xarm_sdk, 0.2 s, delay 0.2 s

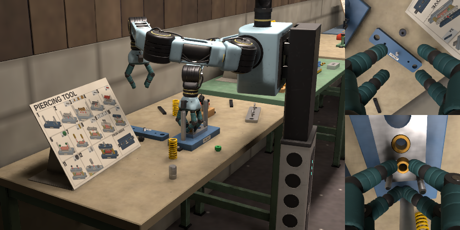R 308 90 60, 2 8 -100, -97 25 0, 9, tips 19 -12 130, 19 13 130, -19 5 127, -19 -5 127. L 483 159 245, -1 0 -100, 86 51 0, 34, tips 19 25 131, 19 -25 131, -19 -25 131, -19 25 131. Base. Camera -301 1716 665, 37 -88 -30, -92 -38 -1
right.set_servo_cartesian([308.3, 90.4, 60.0, 179.9, 4.8, -104.7])
right.set_gripper_position(71)
right.move_thumb(18.5, -12.1, 129.8)
right.move_index(18.6, 13.4, 130.3)
right.move_middle(-18.6, 5.4, 127.5)
right.move_ring(-18.6, -5.3, 127.5)
left.set_servo_cartesian([483.3, 159.3, 245.2, -179.7, -0.2, 120.7])
left.set_gripper_position(259)
left.move_thumb(18.7, 25.0, 131.3)
left.move_index(18.6, -25.2, 131.0)
left.move_middle(-18.6, -25.0, 131.2)
left.move_ring(-18.6, 25.1, 131.2)
base.move(0.0, 0.0, 0.0)

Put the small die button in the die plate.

right.set_servo_cartesian([307.9, 93.4, 57.5, 180.0, 0.4, -104.7])
right.set_gripper_position(0)
right.move_thumb(18.6, 3.1, 122.6)
right.move_index(18.6, -11.6, 117.3)
right.move_middle(-18.6, -10.7, 118.1)
right.move_ring(-18.6, 10.8, 118.1)
left.set_servo_cartesian([483.4, 159.2, 245.2, -179.7, -0.2, 120.6])
left.set_gripper_position(262)
left.move_thumb(18.7, 25.2, 131.5)
left.move_index(18.6, -25.5, 131.0)
left.move_middle(-18.6, -25.4, 131.1)
left.move_ring(-18.6, 25.2, 131.1)
base.move(-0.1, -0.1, 0.0)
